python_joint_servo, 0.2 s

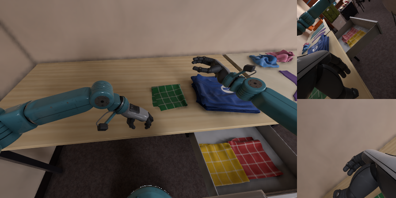R joints 31 62 -29 101 142 -10 12, 589 -265 1051, 34 94 0, 94 -34 0, 50, tips 15 14 124, 21 79 126, 4 79 126. L joints 74 32 -80 112 78 -59 -15, 396 6 882, 0 0 -100, 0 100 0, 40, tips 15 -20 125, 21 -74 126, 4 -74 125. Torso joints 277. Base. Head -6 49. Camera 159 -7 1329, 66 -7 -75, -10 -99 0
right.servo_j([0.544, 1.077, -0.501, 1.769, 2.471, -0.171, 0.217])
right.gripper.move(0.050)
right.move_thumb(0.015, 0.014, 0.124)
right.move_index(0.021, 0.079, 0.126)
right.move_middle(0.004, 0.079, 0.126)
left.servo_j([1.293, 0.554, -1.396, 1.953, 1.363, -1.025, -0.255])
left.gripper.move(0.040)
left.move_thumb(0.015, -0.020, 0.125)
left.move_index(0.021, -0.074, 0.126)
left.move_middle(0.004, -0.074, 0.125)
torso.move(0.277)
base.move(0.000, 0.000, 0.000)
head.move(-0.100, 0.849)

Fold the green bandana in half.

right.servo_j([0.535, 1.078, -0.491, 1.773, 2.473, -0.172, 0.214])
right.move_middle(0.004, 0.078, 0.126)
left.servo_j([1.294, 0.553, -1.397, 1.957, 1.358, -1.026, -0.249])
left.move_thumb(0.015, -0.019, 0.125)
base.move(0.040, 0.018, 0.002)
